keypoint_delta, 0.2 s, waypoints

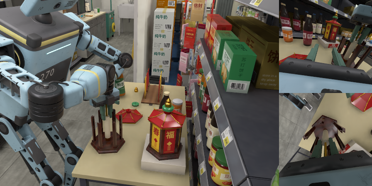R -134 550 876, 0 100 0, 78 0 63, 24. L -121 581 1039, 80 1 -60, -60 0 -80, 46. Base. Camera 701, 1 44 90, 100 -2 0

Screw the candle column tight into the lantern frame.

R500501500514500523486500476 L500499500500500500500500500 B500500500
